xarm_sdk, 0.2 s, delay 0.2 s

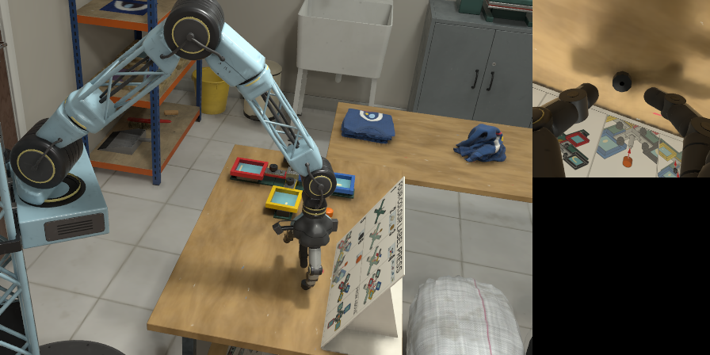R 645 -302 64, -1 -4 -100, 24 97 -4, 52, tips 0 -39 176, 30 125 157, 0 37 178, -30 124 157. Base. Camera -27 -1409 1117, 37 77 -52, 92 -39 7
arm.set_servo_cartesian([644.9, -302.4, 63.8, -177.7, 0.2, 166.4])
arm.set_gripper_position(292)
arm.move_thumb(0.0, -38.5, 175.9)
arm.move_index(30.3, 125.0, 156.6)
arm.move_middle(0.0, 37.0, 177.8)
arm.move_ring(-30.3, 124.3, 157.3)
base.move(0.0, 0.0, 0.0)

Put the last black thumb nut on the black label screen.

arm.set_servo_cartesian([645.9, -302.1, 39.3, -177.7, 0.2, 166.4])
arm.set_gripper_position(191)
arm.move_thumb(0.0, -27.8, 175.9)
arm.move_index(30.3, 124.9, 156.8)
arm.move_middle(0.0, 26.9, 177.8)
arm.move_ring(-30.3, 124.6, 157.6)
